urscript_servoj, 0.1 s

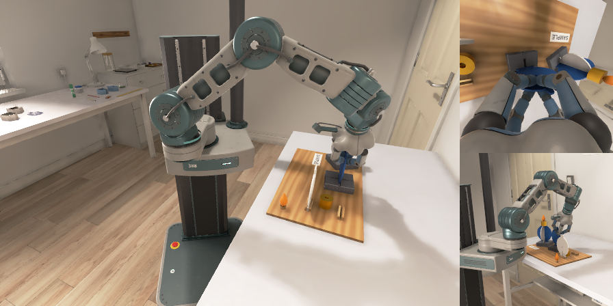R joints 12 -78 44 80 -45 42 -4, 233 464 128, -46 26 -85, -18 91 38, 4, tips 0 -11 157, 11 0 157, 0 13 157, -13 0 157. Torso joints 575. Base. Camera 846 27 503, -88 10 -47, 12 99 -1
servoj([0.2122, -1.3691, 0.7756, 1.3908, -0.7941, 0.7383, -0.0769])
rq_move(248)
set_thumb([0.000, -0.011, 0.157])
set_index([0.011, 0.000, 0.157])
set_middle([0.000, 0.013, 0.157])
set_ring([-0.013, 0.000, 0.157])
set_torso([0.575])
set_base([0.000, 0.000, 0.0000])

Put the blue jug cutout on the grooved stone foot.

servoj([0.2113, -1.3687, 0.7748, 1.3914, -0.7934, 0.7393, -0.0754])
rq_move(247)
set_thumb([0.000, -0.013, 0.157])
set_index([0.014, 0.000, 0.156])
set_middle([0.000, 0.015, 0.157])
set_ring([-0.015, 0.000, 0.157])
set_base([0.000, 0.000, -0.0005])
